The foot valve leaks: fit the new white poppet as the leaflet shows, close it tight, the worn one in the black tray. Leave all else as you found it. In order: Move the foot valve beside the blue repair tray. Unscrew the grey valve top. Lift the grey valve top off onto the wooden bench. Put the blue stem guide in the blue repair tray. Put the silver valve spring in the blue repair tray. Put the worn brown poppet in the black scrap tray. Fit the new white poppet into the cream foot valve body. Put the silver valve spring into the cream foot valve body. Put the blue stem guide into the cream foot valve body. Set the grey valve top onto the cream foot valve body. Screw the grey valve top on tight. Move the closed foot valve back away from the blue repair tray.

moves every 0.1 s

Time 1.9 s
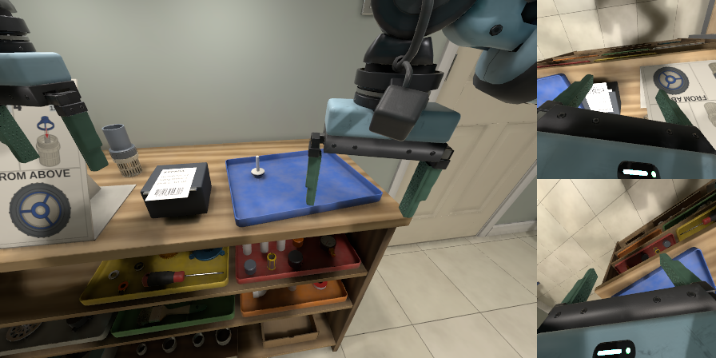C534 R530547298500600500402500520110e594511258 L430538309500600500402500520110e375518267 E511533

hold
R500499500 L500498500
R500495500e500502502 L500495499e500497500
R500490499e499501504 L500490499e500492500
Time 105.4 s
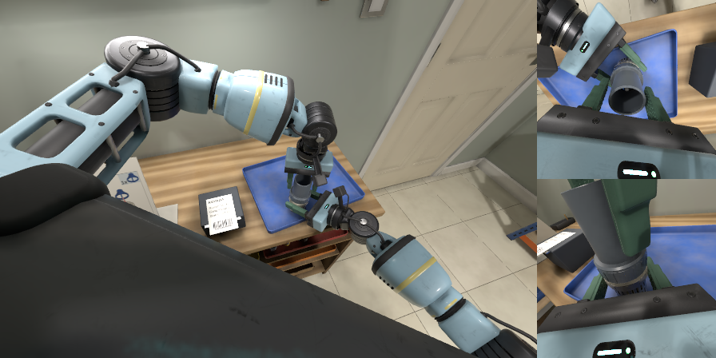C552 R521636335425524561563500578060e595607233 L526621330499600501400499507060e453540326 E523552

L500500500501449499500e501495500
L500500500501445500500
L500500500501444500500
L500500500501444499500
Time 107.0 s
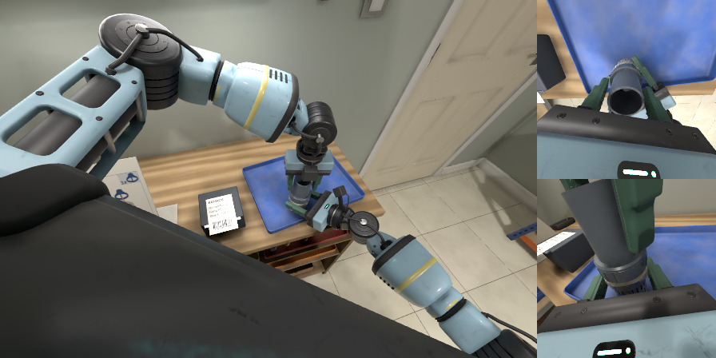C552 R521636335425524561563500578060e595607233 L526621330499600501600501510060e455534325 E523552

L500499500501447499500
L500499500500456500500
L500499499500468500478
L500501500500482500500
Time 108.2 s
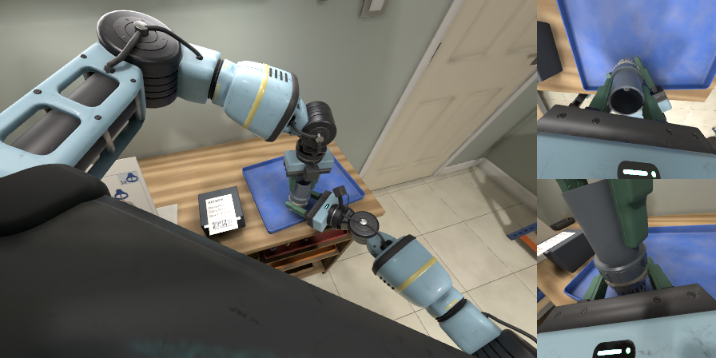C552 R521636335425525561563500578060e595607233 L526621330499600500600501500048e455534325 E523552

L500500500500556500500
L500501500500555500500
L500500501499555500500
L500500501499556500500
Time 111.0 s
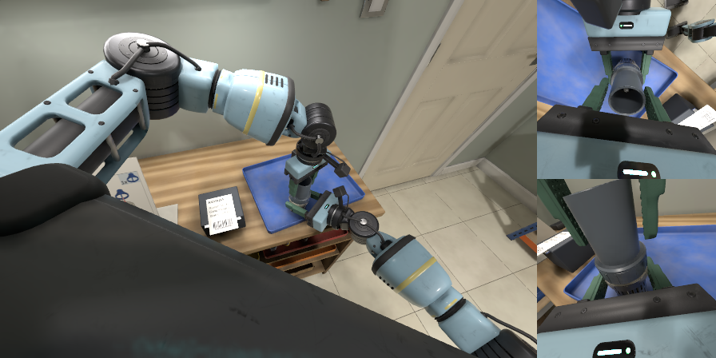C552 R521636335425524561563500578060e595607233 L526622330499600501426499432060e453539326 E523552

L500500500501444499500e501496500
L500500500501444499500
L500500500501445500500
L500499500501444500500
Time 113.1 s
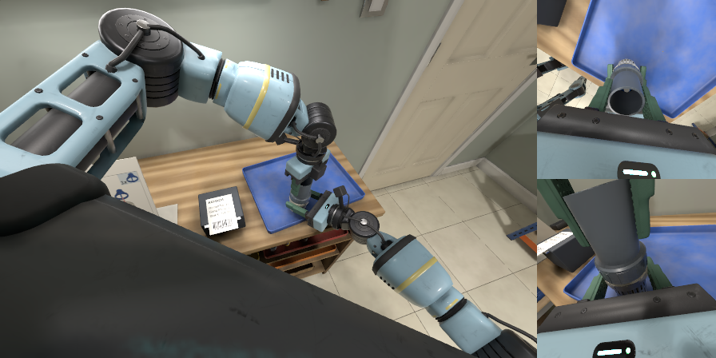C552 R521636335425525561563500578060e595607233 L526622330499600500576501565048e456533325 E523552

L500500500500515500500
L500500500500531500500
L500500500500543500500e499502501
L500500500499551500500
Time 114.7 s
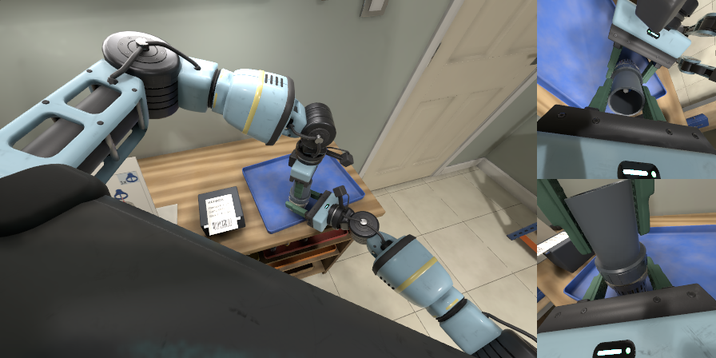C552 R521635335425525561563500578060e595607233 L526622330499600500444500417048e453539326 E523552

L500500500499556501500
L500501501499556501500
L500500501500555500500e499500500
L500500501500554500500
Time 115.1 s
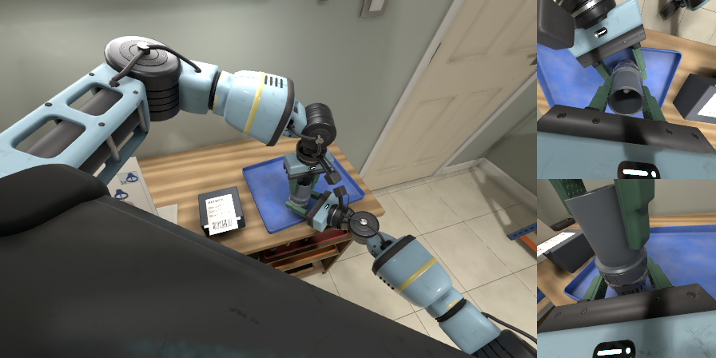C552 R521636335425524561563500578060e595607233 L526622330499600500401499486048e453540326 E523552

L500500501500544500500
L500500501500532500512
L500500501500517500500
L500500500500506500500
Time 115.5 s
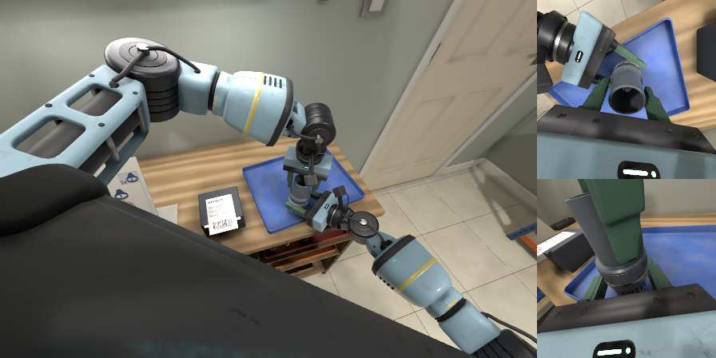C552 R520636335425524561563500578060e595607233 L526622330499600500406499535060e453541326 E523552

hold
L500500500501497500500
L500500500501486500500
L500500500500472500500
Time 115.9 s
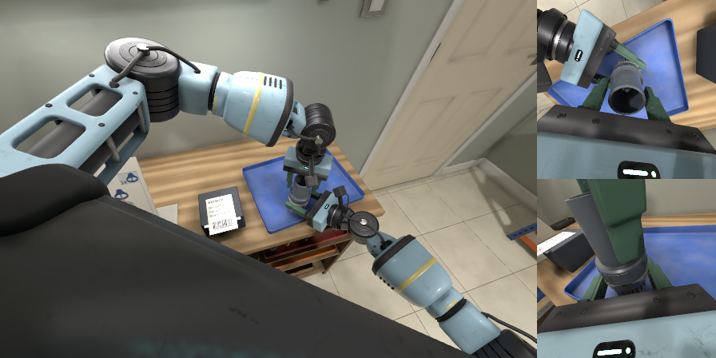C552 R520636335425524561563500578060e595607233 L526622330499600501404499528060e453541326 E523552

L500500499500459500500e501497500
L500500500501450500500
L500500500501446500500
L500499500501446499500
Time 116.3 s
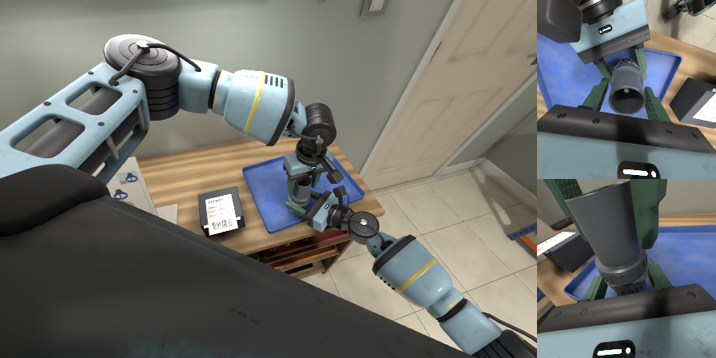C552 R520635335425524561563500578060e595607233 L526622330499600500409499459060e453540326 E523552

L500500500501446499500e501495499
L500500500501445500500
L500500500501445500500
L500501499501446500500
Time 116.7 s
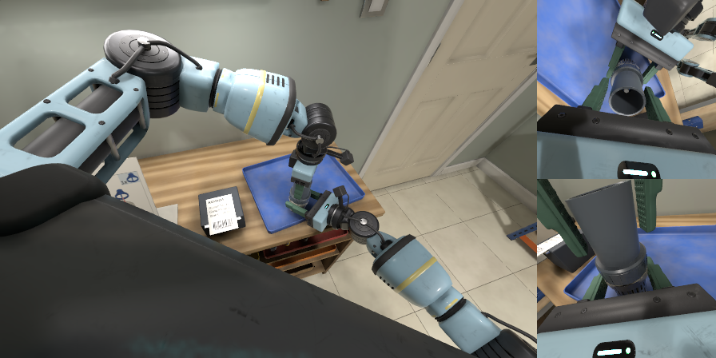C552 R521636335425524561563500578060e595607233 L526622330499600501467500406060e454539326 E523552

L500500500501447499500
L500499500501446499500e501495500
L500500500501446500500
L500500500501446500500
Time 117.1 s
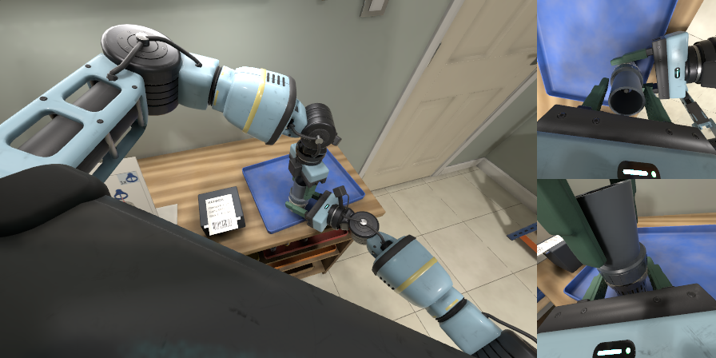C552 R520635335425524561563500578060e595607233 L526622330499600501536501407060e455537326 E523552

L500500500501446499500
L500500500501445499500e502494499
L500500500500446500500
L500499500500449500500
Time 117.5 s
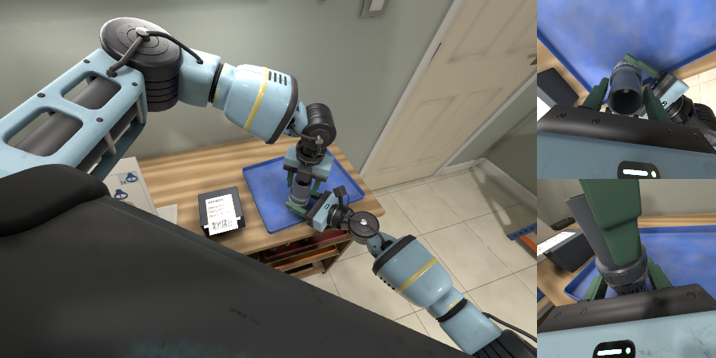C552 R520635335425524561563500578060e595607233 L526622330499600500596501471060e455535325 E523552

L500500500501458500500
L500500500501469500478
L500500500500483500500
hold
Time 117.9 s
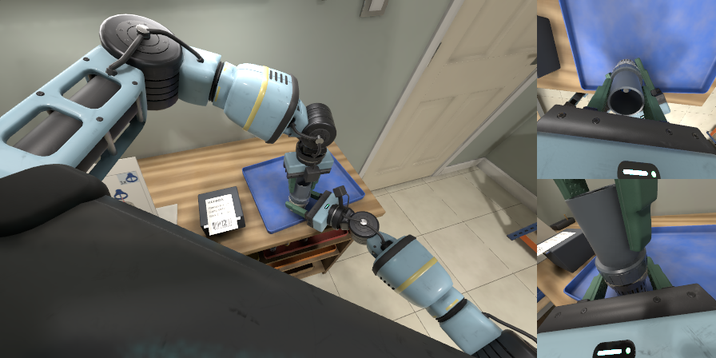C552 R521635335425524561563500578060e595607233 L526622330499600500598501518049e455535325 E523552

hold
L500500500500503500500
L500500499500515500500
L500500499500529500500
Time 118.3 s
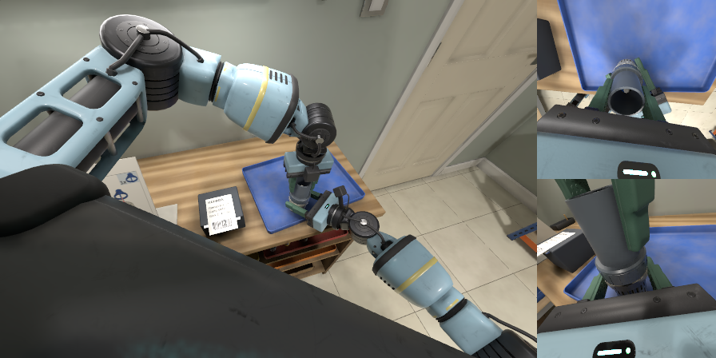C552 R520635335425524561563500578060e595607233 L526622330499600501600501509048e455535325 E523552

L500500500499543500500e499501500
L500500500499552500500
L500500500499556500500
L500501500499556500500
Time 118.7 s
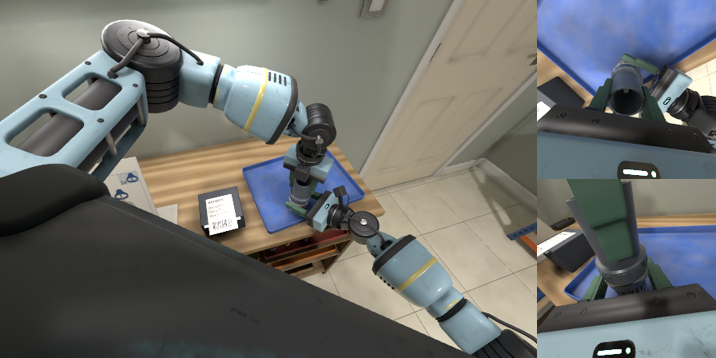C552 R520636335425524561563500578060e595607233 L526622330499600501581501441048e455536326 E523552

L500500500499556500500
L500500500499556500500e499502500
L500500500499557500500
L500500500499557500500
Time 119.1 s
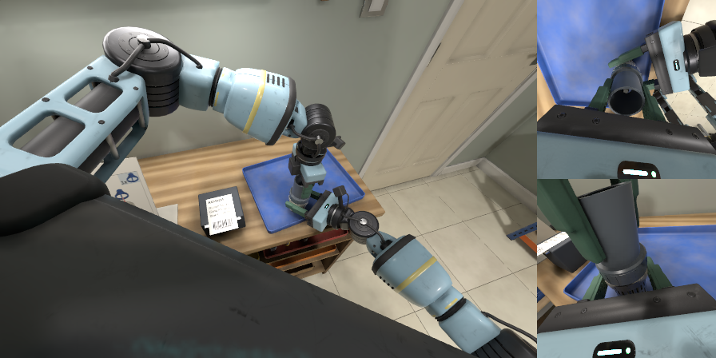C552 R521636335425525561563500578060e595607233 L526622330499600500510501400048e454538326 E523552

L500501500499557500500
L500500500500556500500e500502501
L500500500500557500500
L500500500499557501500
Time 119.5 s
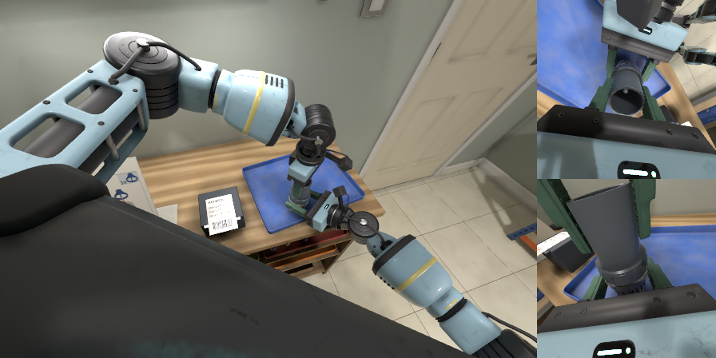C552 R520635335425525561563500578060e595607233 L526622330499600500432500427048e453539326 E523552

L500500501499557501500e500501500
L500500501499557500500
L500500501500556500500
L500500500500556500500
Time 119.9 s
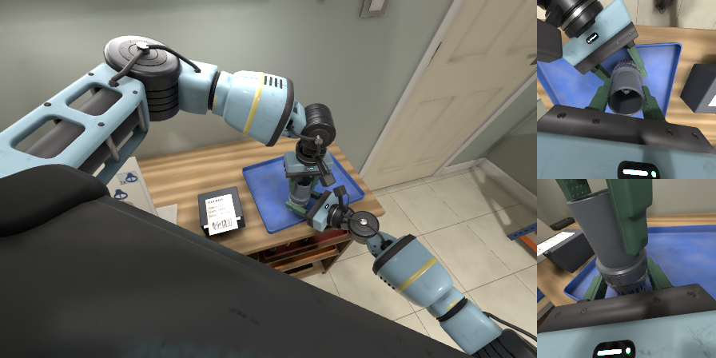C552 R521635335425525561563500578060e595607233 L526622330499600500400499502048e453541326 E523552

L500500500500553500500e500500500
L500500501500549500500
L500500501500540500500
L500500501500530500500
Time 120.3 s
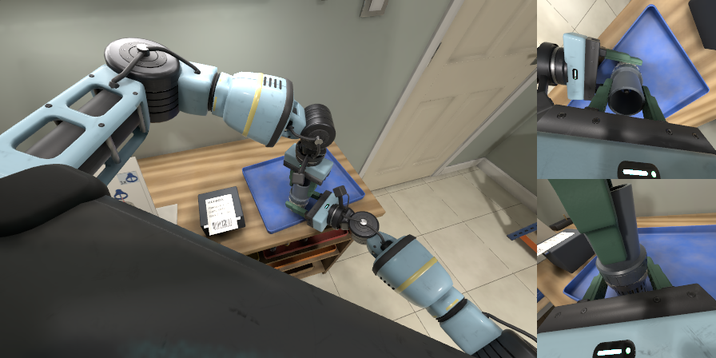C552 R521635335425524561563500577060e595607233 L525622330499600500425499566048e453541326 E523552

L500500501500517500500
L501500500500507500500
hold
hold
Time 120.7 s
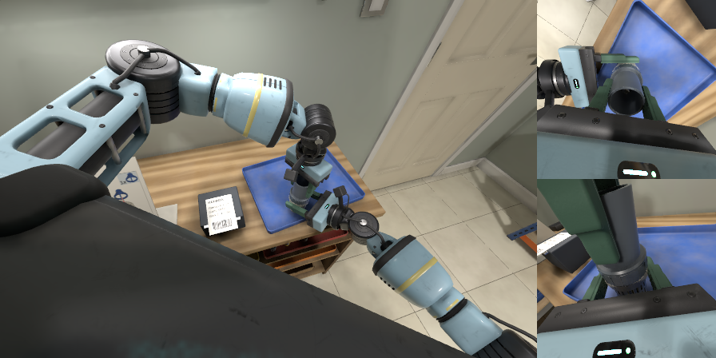C552 R521635335425524562564500577060e595607233 L526622330499600500436499577048e453542326 E523552

hold
L500500500500507500500
L500500500500513500500
L500500500500514500500
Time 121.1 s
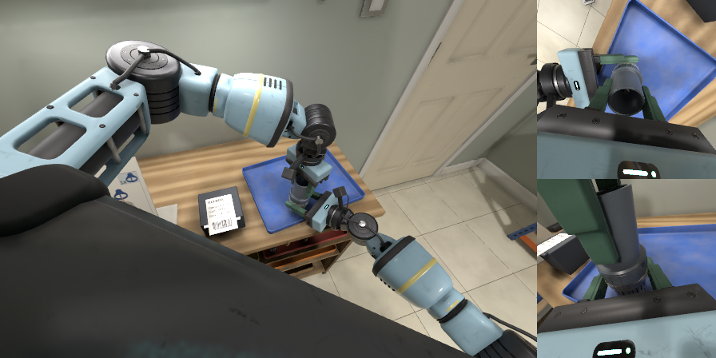C552 R521635335427524563565500576060e596607233 L526622330499600500443499582049e453542326 E523552

L500500500500515500500
L500500500500511500500
hold
hold
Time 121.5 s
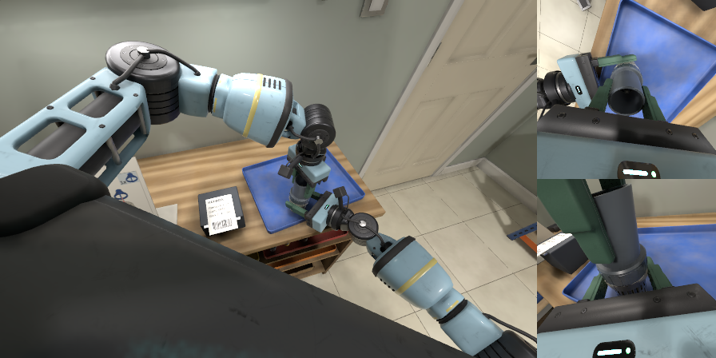C552 R521635335426524563565500576060e596607233 L526622330499600500451499587048e453542326 E523552

hold
hold
L500500500500508500500
L500500500500514500500
